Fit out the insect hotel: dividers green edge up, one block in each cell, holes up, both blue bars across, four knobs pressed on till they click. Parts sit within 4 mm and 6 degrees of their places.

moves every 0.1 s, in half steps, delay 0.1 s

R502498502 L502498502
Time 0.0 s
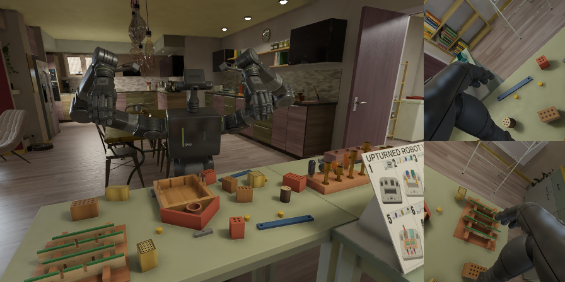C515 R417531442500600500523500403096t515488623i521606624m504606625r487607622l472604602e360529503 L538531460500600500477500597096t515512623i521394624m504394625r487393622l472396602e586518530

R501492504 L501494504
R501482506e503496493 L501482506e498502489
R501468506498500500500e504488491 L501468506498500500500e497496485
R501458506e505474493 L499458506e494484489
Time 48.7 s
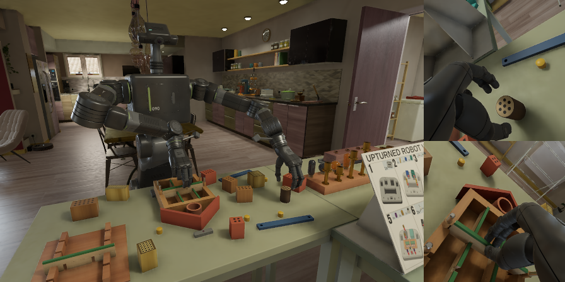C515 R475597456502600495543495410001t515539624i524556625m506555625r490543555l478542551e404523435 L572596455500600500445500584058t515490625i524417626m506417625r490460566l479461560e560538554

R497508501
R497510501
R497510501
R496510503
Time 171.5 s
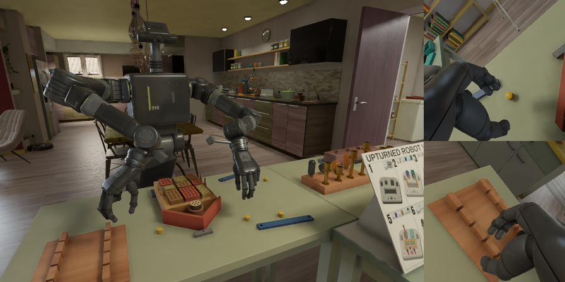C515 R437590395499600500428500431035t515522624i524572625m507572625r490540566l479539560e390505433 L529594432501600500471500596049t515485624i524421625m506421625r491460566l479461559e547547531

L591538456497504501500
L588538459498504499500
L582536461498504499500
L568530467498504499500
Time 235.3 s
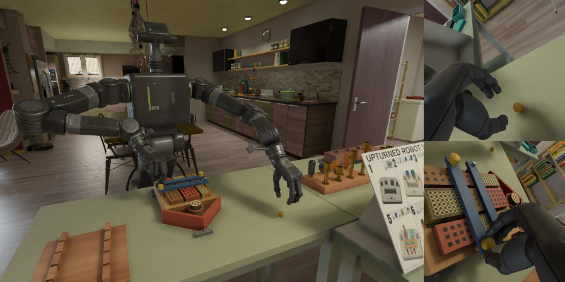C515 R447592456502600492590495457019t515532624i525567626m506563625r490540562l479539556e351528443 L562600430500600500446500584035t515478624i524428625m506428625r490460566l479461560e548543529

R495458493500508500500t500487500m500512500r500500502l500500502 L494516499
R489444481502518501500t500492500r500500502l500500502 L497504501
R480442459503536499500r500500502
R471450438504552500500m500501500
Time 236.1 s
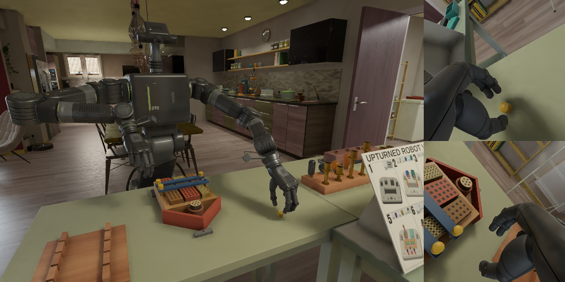C515 R439578439500600495560497420049t515515624i524579625m506579625r490540566l478539559e347521444 L560606429501600500446500584035t515478624i524428625m506428625r490460566l479461560e546545528

R464498424503564499500e510494494
R469498433503558499500
R477498453501542498500
R486498475500524500500
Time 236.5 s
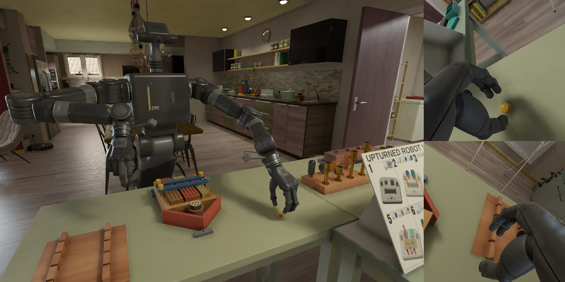C515 R432578423499600499519499402050t515514624i524579625m506579625r490540566l478539559e348521443 L560606429501600500446500584035t515478624i524428625m506428625r490460566l479461560e546545528

R495498493
R498496499
hold
hold
R501498503
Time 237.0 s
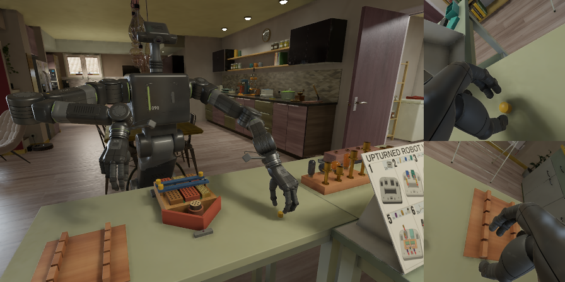C515 R430578419499600500508500400050t515514624i524579625m506579625r490540566l478539559e349521443 L560606429501600500446500584035t515478624i524428625m506428625r490460566l479461560e546545528

hold
R503498504 L501498503
R503500504
hold
R501498503 L501498503
hold
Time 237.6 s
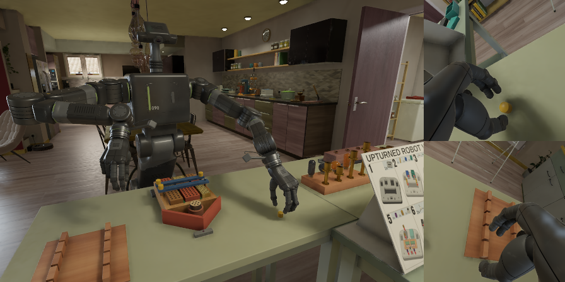C515 R430578420499600500508500400050t515514624i524579625m506579625r490540566l478539559e349521442 L560606429501600500446500584035t515478624i524428625m506428625r490460566l479461560e546545528

hold
L501504503t500495500i500505500m500504500
L501512503
L499520502i500505500m500504500
L499522502t500497500i500505500m500504500
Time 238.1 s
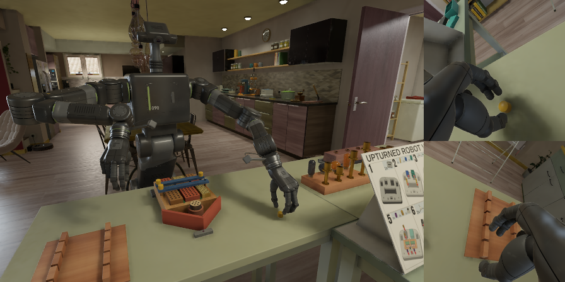C515 R430578420499600499509500400050t515514624i524579625m506579625r490540566l478539559e349521442 L560608429501600500446500584027t515474624i524432625m506431625r490460566l479461560e545546528

L499520502500498500500t500497500i500505500m500504500
L501516503t500497500i500505500m500504500
Lt500497500i500505500m500504500
Lt500497500i500505500m500504500
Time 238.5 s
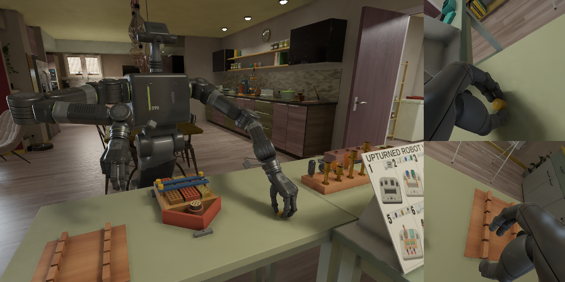C515 R430578420499600499509500400050t515514624i524579625m506579625r490540566l478539559e349521442 L560612429500600500445500583019t515471624i524438625m506436625r490460566l479461560e544547527

Lt500497500i500505500m500504500
Lt500501500i500502500m500504500
Li499500499m500504500
Lm500504500
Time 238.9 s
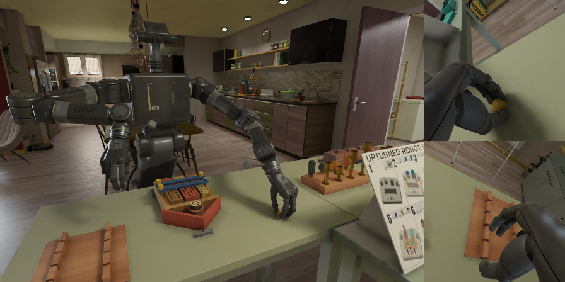C515 R430578420499600499509500400050t515514624i524579625m506579625r490540566l478539559e349521442 L560612429500600500445500583014t515471624i524442626m506441625r490460566l479461560e544548527

Lm500502500
Lt500494499i500503500
Lt501490498i500505499m500502499r500500497l500500498
Lt500493499i500503500m500500499
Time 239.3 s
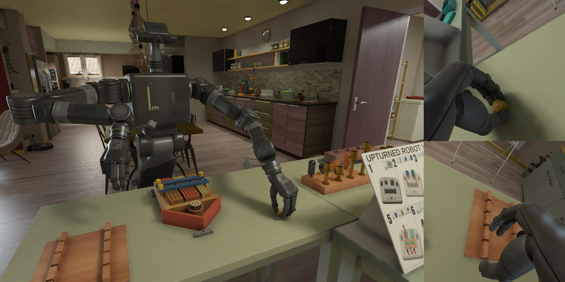C515 R430578420499600499509500400050t515514624i524579625m506579625r490540566l478539559e349521442 L560612429501600500445500583013t515470624i524442625m506442625r490460566l479461560e544548527

Lt500493498i499504499m500502498r500500497l501500497
L499494502t500493498m500503498r500500497
L499488502t501493498i499505498m500504498r500500497l501499497
L493470505t501492498i499506498r500500497
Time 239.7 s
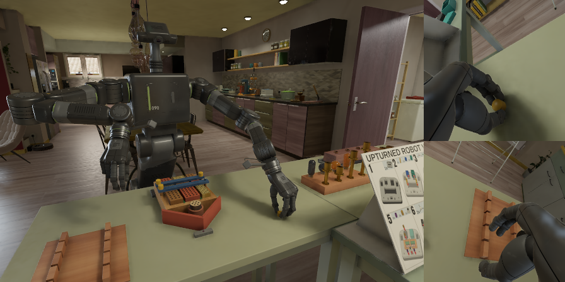C515 R430578420499600500509500400050t515514624i524579625m506579625r490540566l478539559e349521442 L560611429501600500445500583012t515469624i524442626m506442625r491460562l480461556e544548527

L486454511r500500497l500500498
L470438519500498500500m499504499r500500497l500500498e526478520
L451430527500496500500t502491498l500500498e527476522
L433426536500494500500r499499498l500499498
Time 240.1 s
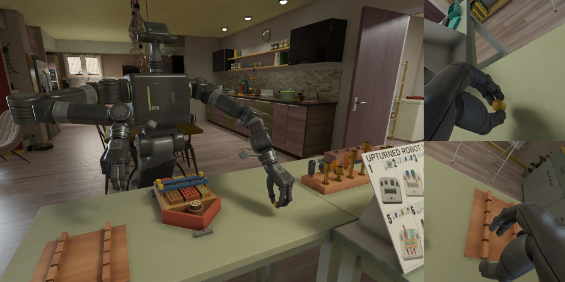C515 R430578420499600500509500400050t515514624i524579625m506579625r490540566l478539559e349521442 L556602431501600500444500583012t514469624i524443625m506442625r491460558l479461553e547545530

L421426541500494500500t502489497i499506498m500505498
L415438544502494501500l500499499
L412452545501494503500r500498499l500499499
L412472545502492501500
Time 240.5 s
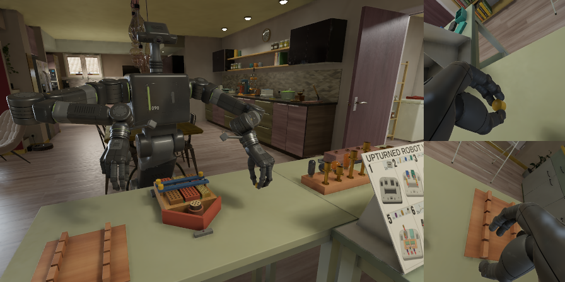C515 R430578420499600499508500400050t515514624i524579625m506579625r490540566l478539559e349521442 L539588439501600500440501580011t515469624i524443625m506443625r490460557l479459552e551542534

L410486546502492501500l500499499e494508495
L410496546502494501500e489510490
L411498547502494501500
L411500547500492500500
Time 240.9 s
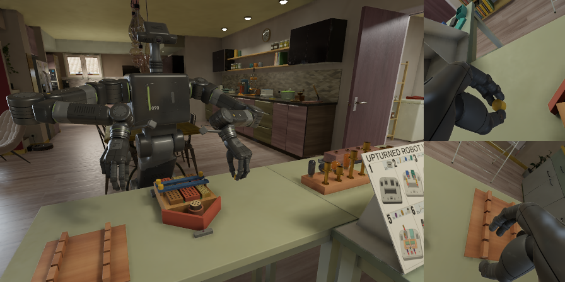C515 R430578420499600500509500400050t515514624i524579625m506579625r490540566l478539559e350521442 L521585449501600500436501577011t515469624i524443625m506443625r490458556l478458551e550543534

L412500545500492500500
L415502544502494501500
L424506540502494501500e471520474
L436508533
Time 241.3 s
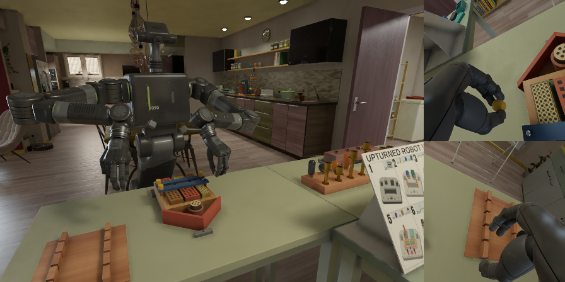C515 R430578420499600500509500400050t515514624i524579625m506579625r490540566l478539559e350521442 L503586458501600500432500574011t515469624i524443625m506443625r490458556l478458551e545549530

L452508525500496500500
L471508517
L488506510
L497502505t502489497i498507497r500499499
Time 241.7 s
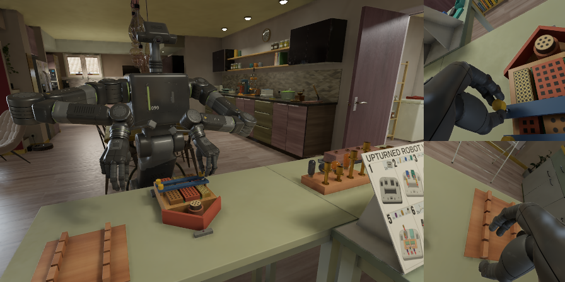C515 R430578419499600500509500400050t515514624i524579625m506579625r490540566l478539559e350521442 L494588462501600500431501572011t515469624i524443625m506443625r490458556l478458551e540552526

hold
hold
hold
hold
hold
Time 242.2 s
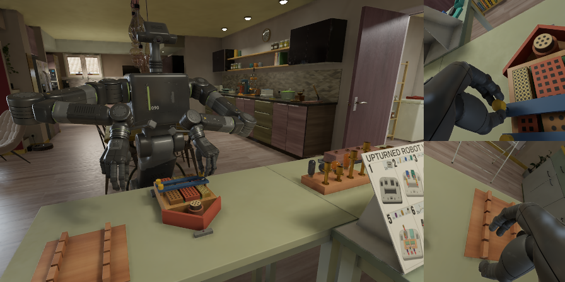C515 R430578419499600500509500400050t515514624i524579625m506579625r490540566l478539559e350521442 L494588462501600500431500572011t515469624i524443625m506443625r490457555l478458551e540553526

hold
L503498504
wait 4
L498502504503500499500
L497504505
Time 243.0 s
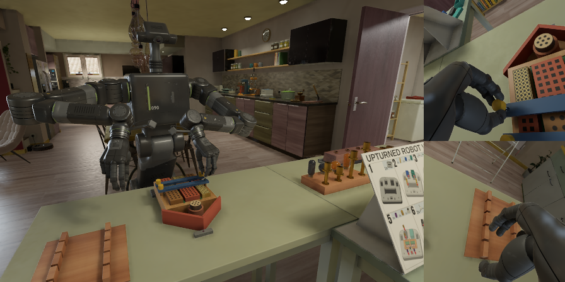C515 R430578419499600500509500400050t515514624i524579625m506579625r490540566l478539559e350521442 L494588462501600500431500572011t515469624i524443625m506443625r490457555l478458551e540553527

L497506505504500497500
L498506504
L499506502
L501506503
